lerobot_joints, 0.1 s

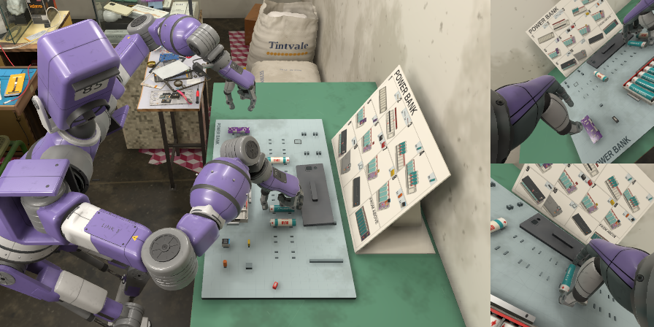R joints 123 33 -81 101 -122 85 -113, 592 -68 32, -1 0 -100, 100 1 -1, 47, tips 15 5 124, 15 90 126, 6 43 74, -10 40 66. L joints 151 73 -95 122 85 -75 41, 486 252 111, 0 0 -100, -98 17 0, 23, tips 15 -20 125, 15 -73 126, 6 -44 74, -10 -40 67. Torso joints 340. Base. Camera 509 -857 911, -1 73 -68, 100 0 -1
{"right_j1.pos": 122.9, "right_j2.pos": 32.9, "right_j3.pos": -80.8, "right_j4.pos": 101.3, "right_j5.pos": -121.5, "right_j6.pos": 84.8, "right_j7.pos": -112.9, "right_grip.pos": 49, "right_thumb_x.pos": 14.6, "right_thumb_y.pos": 4.9, "right_thumb_z.pos": 124.5, "right_index_x.pos": 14.5, "right_index_y.pos": 90.0, "right_index_z.pos": 125.6, "right_middle_x.pos": 6.2, "right_middle_y.pos": 43.4, "right_middle_z.pos": 74.4, "right_ring_x.pos": -10.0, "right_ring_y.pos": 40.1, "right_ring_z.pos": 66.0, "left_j1.pos": 150.6, "left_j2.pos": 73.0, "left_j3.pos": -95.4, "left_j4.pos": 121.6, "left_j5.pos": 84.7, "left_j6.pos": -75.0, "left_j7.pos": 40.7, "left_grip.pos": 24, "left_thumb_x.pos": 14.9, "left_thumb_y.pos": -20.4, "left_thumb_z.pos": 124.8, "left_index_x.pos": 14.8, "left_index_y.pos": -73.5, "left_index_z.pos": 125.6, "left_middle_x.pos": 6.2, "left_middle_y.pos": -43.5, "left_middle_z.pos": 74.4, "left_ring_x.pos": -10.0, "left_ring_y.pos": -40.2, "left_ring_z.pos": 66.5, "t1.pos": 340.5, "forward.pos": 0.0, "left.pos": 0.0, "turn_left.pos": 0.0}

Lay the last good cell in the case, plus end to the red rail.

{"right_j1.pos": 122.8, "right_j2.pos": 32.9, "right_j3.pos": -80.9, "right_j4.pos": 101.4, "right_j5.pos": -121.6, "right_j6.pos": 84.7, "right_j7.pos": -112.8, "right_grip.pos": 44, "right_thumb_x.pos": 14.6, "right_thumb_y.pos": 8.8, "right_thumb_z.pos": 124.4, "right_index_x.pos": 14.5, "right_index_y.pos": 87.1, "right_index_z.pos": 125.7, "right_middle_x.pos": 6.4, "right_middle_y.pos": 43.6, "right_middle_z.pos": 75.0, "right_ring_x.pos": -10.0, "right_ring_y.pos": 40.1, "right_ring_z.pos": 65.4, "left_j1.pos": 150.6, "left_j2.pos": 73.0, "left_j3.pos": -95.4, "left_j4.pos": 121.6, "left_j5.pos": 84.7, "left_j6.pos": -75.0, "left_j7.pos": 40.7, "left_grip.pos": 24, "left_thumb_x.pos": 14.7, "left_thumb_y.pos": -20.5, "left_thumb_z.pos": 124.8, "left_index_x.pos": 14.4, "left_index_y.pos": -73.3, "left_index_z.pos": 125.0, "left_middle_x.pos": 6.1, "left_middle_y.pos": -43.6, "left_middle_z.pos": 74.6, "left_ring_x.pos": -9.7, "left_ring_y.pos": -40.2, "left_ring_z.pos": 66.2, "t1.pos": 340.5, "forward.pos": 0.0, "left.pos": 0.2, "turn_left.pos": 0.0}
